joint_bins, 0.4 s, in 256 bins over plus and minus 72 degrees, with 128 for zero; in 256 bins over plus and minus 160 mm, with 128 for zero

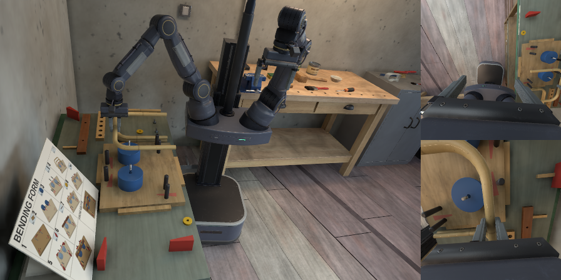R joints 56 16 -1 100 -14 48 -59, 264 -562 896, 0 0 -100, 17 -99 0, 19. L joints -41 35 -3 42 -15 115 33, 446 21 1258, 0 0 -100, 0 -100 0, 110. Torso joints 497. Base. Camera 1370 -349 1601, -83 17 -54, 9 98 16

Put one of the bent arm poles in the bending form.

110 142 130 110 122 137 149 0 128 128 128 128 128 128 128 255 128 128 128 128
